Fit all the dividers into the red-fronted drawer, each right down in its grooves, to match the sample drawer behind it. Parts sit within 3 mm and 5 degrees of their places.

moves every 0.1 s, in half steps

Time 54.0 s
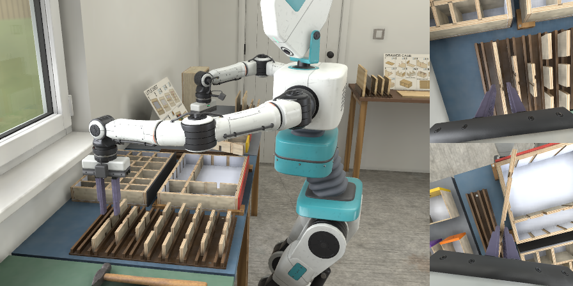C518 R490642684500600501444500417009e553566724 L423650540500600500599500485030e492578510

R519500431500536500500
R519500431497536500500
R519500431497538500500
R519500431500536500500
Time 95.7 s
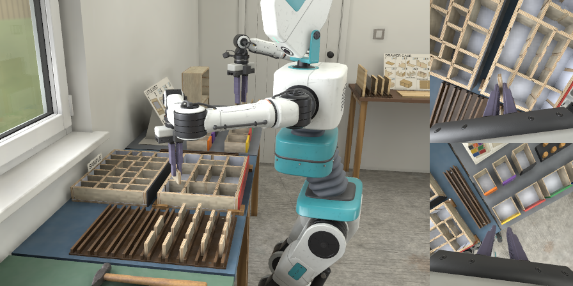C518 R530608725500600500573500568030e601559739 L469642597501600500590500543009e486574522

L512498585501464502500
L512500585501464502500
L512500585501462502500
L512500585501462502500
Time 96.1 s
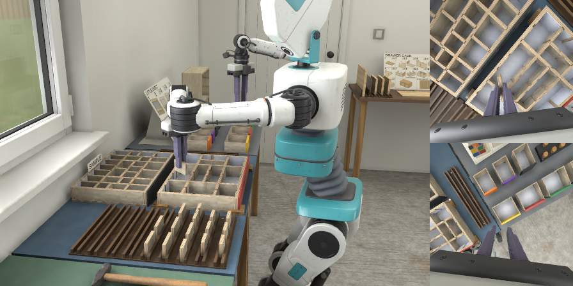C518 R530608725500600500573500568030e601559739 L471642617500600499574500567009e482575540

L511500588503464500500
L511500588503464500500
L512500585500464500500
L512500585500464500500
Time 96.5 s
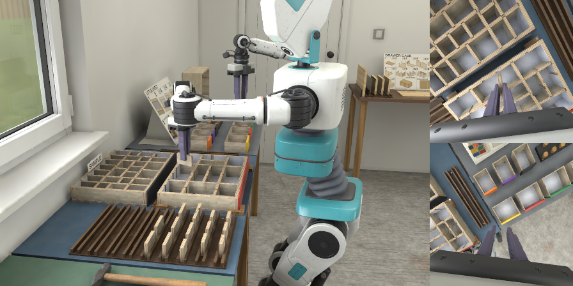C518 R530608725500600500573500568030e601559739 L473642636501600499553500585009e482575559

L512498585501464502500
L512498585502464503500
L510500584501464502500
L509506579501466502500
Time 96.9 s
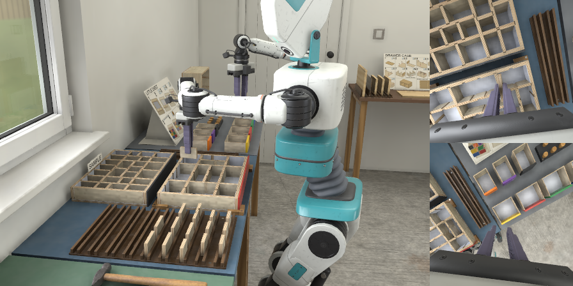C518 R530608725500600500573500568030e601559739 L476642655501600499527500596009e487575579

L509510572501472502500
L506512546501482502500
L502512519501492502500
L498506504
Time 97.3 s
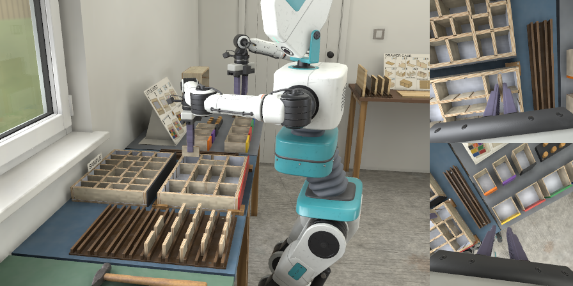C518 R530608725500600500573500568030e601559739 L477644663500600500515500599009e493576590

L498502501
hold
L500500500500500500500
hold
L500504500
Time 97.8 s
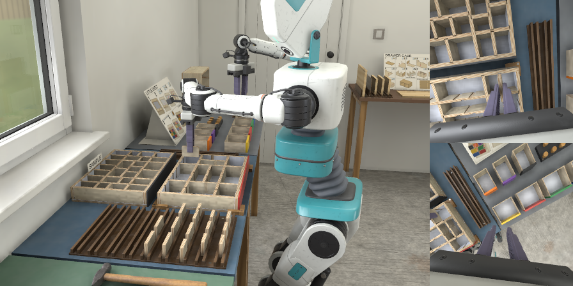C518 R530608725500600500573500568030e601559739 L477644664500600500515500599009e493576590

L500510500
L502516499
L500520500
L500514500
